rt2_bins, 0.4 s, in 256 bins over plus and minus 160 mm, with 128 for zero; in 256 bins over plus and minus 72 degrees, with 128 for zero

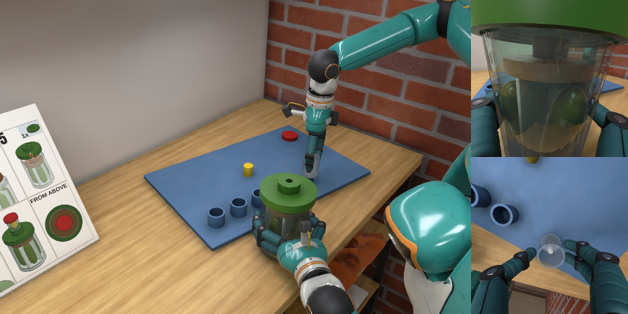R 342 -404 77, 0 1 -100, -1 -100 -1, 41, tips 0 -29 146, 12 29 146, -12 28 147. L 364 -187 62, 51 -86 -3, -86 -51 1, 84, tips 0 49 145, 12 -52 146, -12 -53 146. Base. Camera 265 471 609, 25 -81 -53, -95 -31 2

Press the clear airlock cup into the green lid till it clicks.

0 128 128 128 128 128 128 191 128 129 128 128 124 128 128 127 128 128 128 128 128 128 128 11 128 146 128 128 113 128 128 113 128 128 128 128
